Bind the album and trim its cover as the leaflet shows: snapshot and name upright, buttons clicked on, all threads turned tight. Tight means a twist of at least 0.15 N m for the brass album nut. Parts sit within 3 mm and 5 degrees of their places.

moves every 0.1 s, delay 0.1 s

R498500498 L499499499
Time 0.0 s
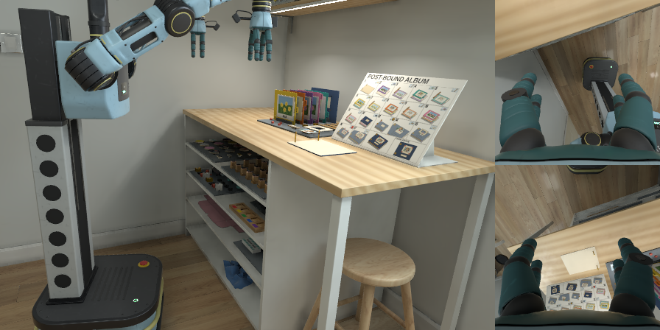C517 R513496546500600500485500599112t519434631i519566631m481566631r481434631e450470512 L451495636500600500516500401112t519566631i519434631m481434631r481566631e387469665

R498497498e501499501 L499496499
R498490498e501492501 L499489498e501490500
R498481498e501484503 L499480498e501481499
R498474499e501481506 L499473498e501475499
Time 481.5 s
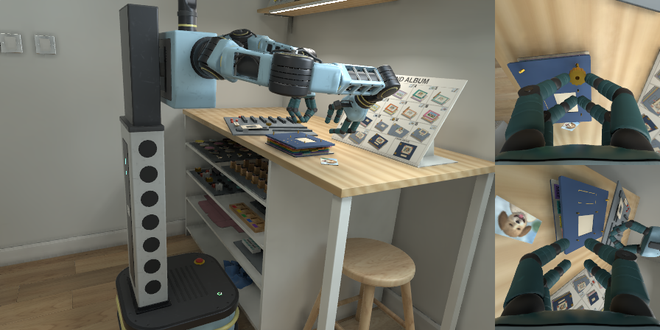C517 R575545526464566566470425559020t519482631i519518631m481518631r481482631e527505453 L557549575503600492594500533019t519517631i519482631m481494627r481507627e496482628

hold
R496499503501497496500t500494500i500507500m500507500r500494500 L498505501
R493500505501494492500t500482500i500519500m500519500r500482500 L498512501500499500500
R490501508502490488500t500483500r500482500 L498517501
R487501510502487484500i500513500 L498518501
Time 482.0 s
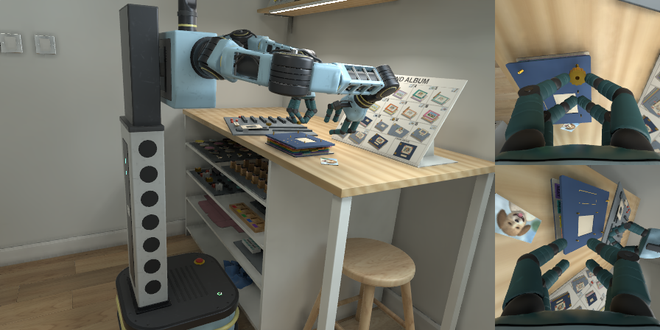C517 R574545526464567565464426557041t519470631i519528631m481528632r481472631e527504453 L557552575503600492594500534019t519517631i519482631m481494627r481507627e496484628

R485501512502485482500 L499515500500499499500
R484501512502484481500 L499512500
R484501512502484480500t500499500 L498510500
R484501512503484480500m500501500 L498508501
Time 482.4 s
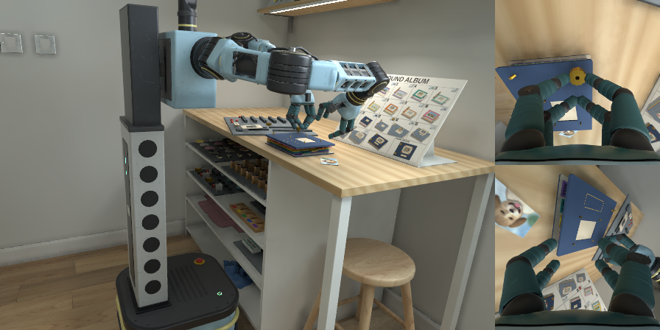C517 R571546530467572561445433549057t519464631i519536631m481536631r481463631e526503452 L557556575503600492594500535019t519517631i519482631m481494627r481507627e497485628

R484501513503483480500 L498505501500500500500
R484501513503483480500 L499502501
R484501513503484480500
R484502513503484480500
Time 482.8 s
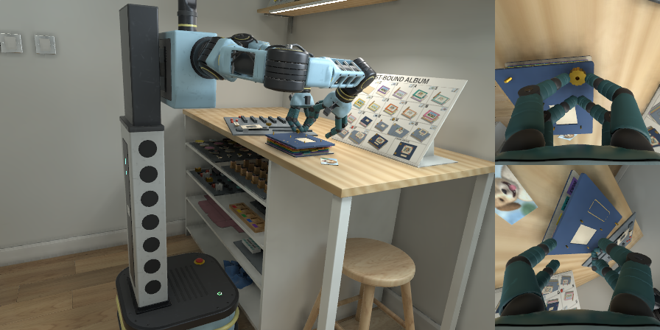C517 R565547534474577558421449533058t519463631i519537631m481537631r481463631e523502450 L557558575503600492594500535019t519517631i519482631m481494627r481507627e497486628

R484502512502484480500
R484502512502484480500
R484501512502484480500
R484502513503483480500
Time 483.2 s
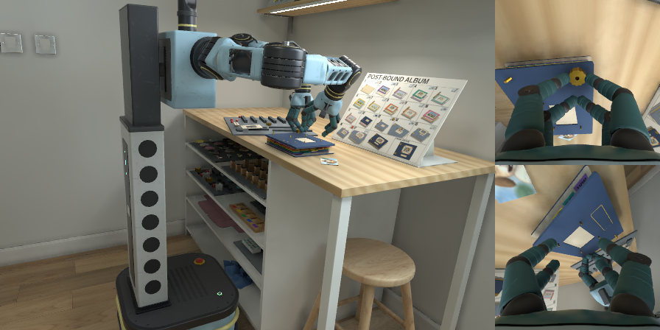C517 R561548538482581556407467517058t519463631i519537631m481537631r481463631e522500448 L557558575503600492594500535019t519517631i519482631m481494627r481507627e497486627

R484502513503483480500
R484504512503484480500
R485510511502486482500
R487517509502488485500
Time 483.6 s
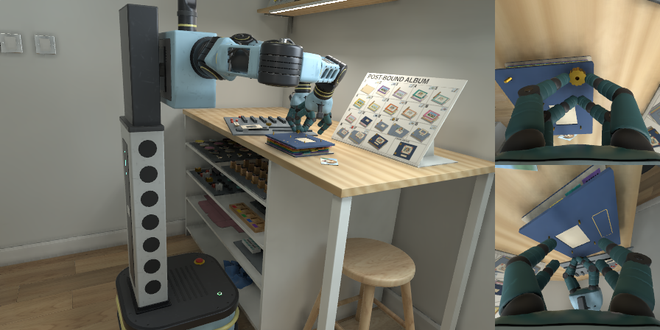C517 R557549542490583555401489499058t519463631i519537631m481537631r481463631e520499447 L557558575503600492594500535019t519517631i519482631m481494627r481507627e497486627

R491521506501492490500
R495522504
R498519502
R499515501
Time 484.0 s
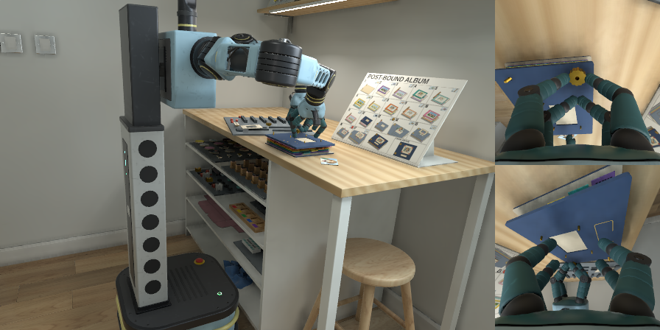C517 R554556544494583556401500490058t519463631i519537631m481537631r481463631e520500447 L557558575503600492594500535019t519517631i519482631m481494627r481507627e497486627

hold
R498504500
R498504500500500500500
hold
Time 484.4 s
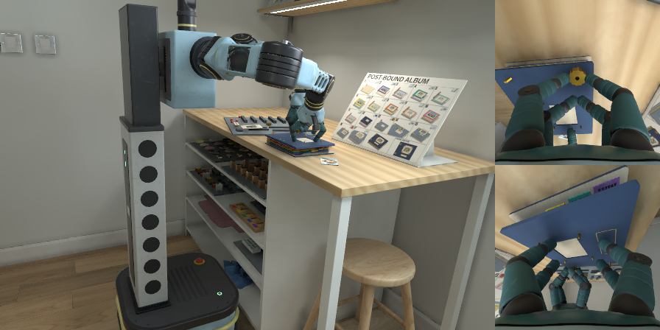C517 R554558544494583556401500490058t518463631i519537630m481537631r481463631e520500447 L556558575503600492594500535019t519517631i519482631m481494627r481507627e497486627

hold
Ri500501501
L498500500500504500500t500492498i500512496m500503499r500497499
L495500500500524500500t500497500i500504499m500501500r500499500
L492500500500547500500t500501500i500499500m500499500r500501500
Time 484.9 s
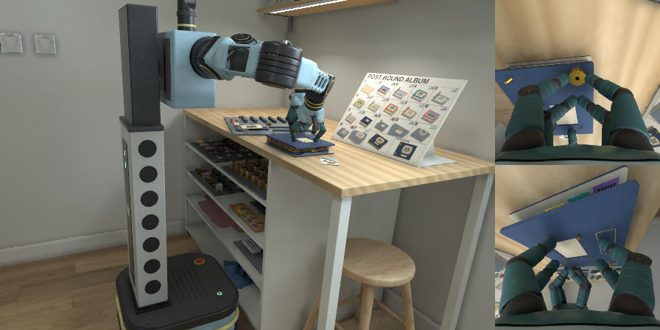C517 R554558544494583556401500490058t518463631i519537631m481537631r481463631e520500447 L556558575503600492595500533019t519517632i519482631m481494627r481507627e497487627

L490500501500565500500
Ri500501502 L488500502500574500500
Rt501501501 L489499504500577500500
L489500506500579500500
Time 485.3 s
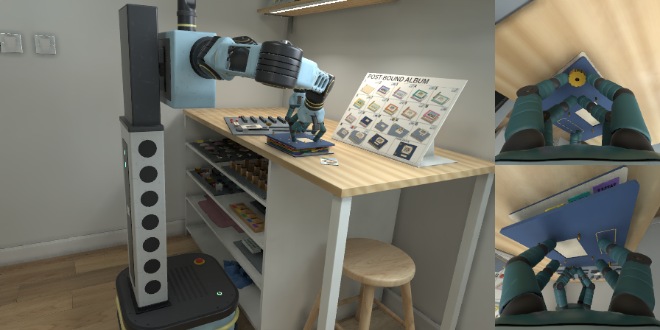C517 R554558544494583556401500490058t518463631i519537631m481537631r481463631e520500447 L553559576496600493589500455023t519519632i519480631m481493627r481508627e497490628

L491499508499579500500
L493500510499579500500t500498500
L496500511500579500500
Ri500502500 L498500511500579500500
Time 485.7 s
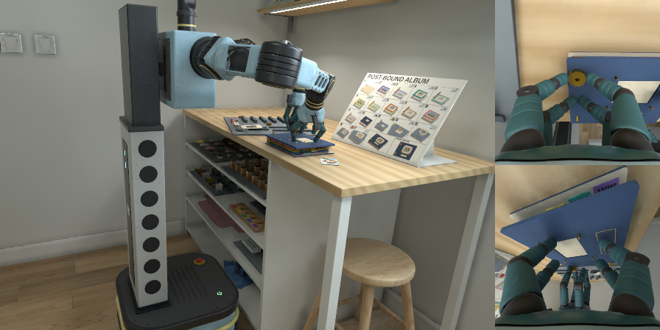C517 R554557544494583556401500489058t519463632i519537632m481537631r481463631e520500447 L551558579492600498523500403023t519519632i519480631m481493627r481508627e497492629

Rt500501499 L500500511500579500500t500498499e501499497
L502499511500579500500
L505499511500579500500
L507499510500578500500i500502500
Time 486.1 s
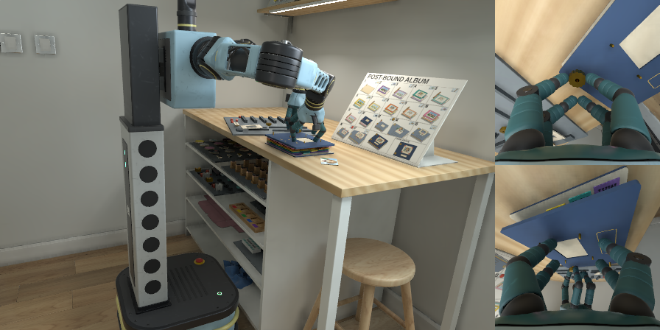C517 R554558544494583556401500490058t519464631i519537631m481537631r481463631e520500447 L551558582493600505440500420022t519519632i519480631m481493627r481508627e497492629

Rt501500500 L508500508500578500500
Ri500501501 L509500505500578500500t500497499i500501500
L510500503500579499500
L511499501500575499500t499497499
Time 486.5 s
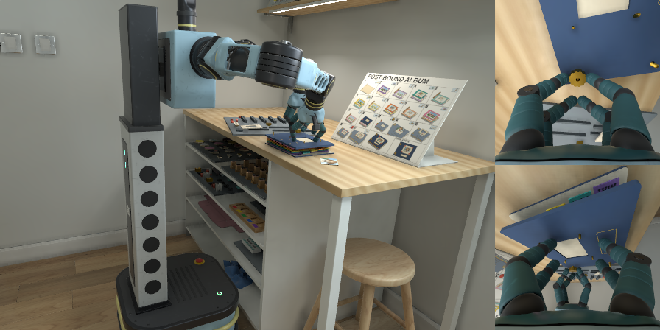C517 R554558544494583556401500490058t519463631i519537631m481537631r481463631e520500447 L554558584500600508400500494022t519519631i519480631m481493627r481508627e497492629

Rt500499501 L508499500500555500500
Li500501499
L502500500500513500500t500497499
hold
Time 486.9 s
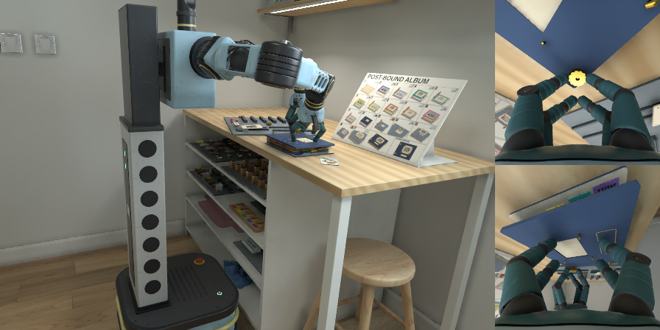C517 R554557543494583556401500490058t519463631i519537631m481537631r481463631e520500447 L556558584503600508408500540022t518519631i519480631m481493627r481508627e497493629

Lt500496499
hold
Rt500499500 L499499501500496500500t500503500i500495500m500491501r500508501
Ri500501500 L496499501500477500500t500505499i500492500m500487502r500512502
